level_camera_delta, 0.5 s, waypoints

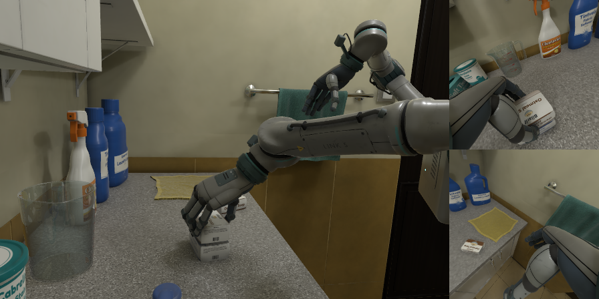R 269 32 916, -27 93 -26, -41 14 90, 93, tips 15 -10 122, 21 103 119, 4 105 123, -13 105 119, -28 101 98. L -24 257 613, -12 95 30, 95 3 31, 57, tips 15 -9 123, 21 -81 123, 4 -81 123, -13 -80 119, -28 -81 107. Camera 321, 1 17 98, 100 -4 0

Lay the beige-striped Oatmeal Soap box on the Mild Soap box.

R500500501 L500503500500499500499t500501500i500499500m500499500r500499500l500499500
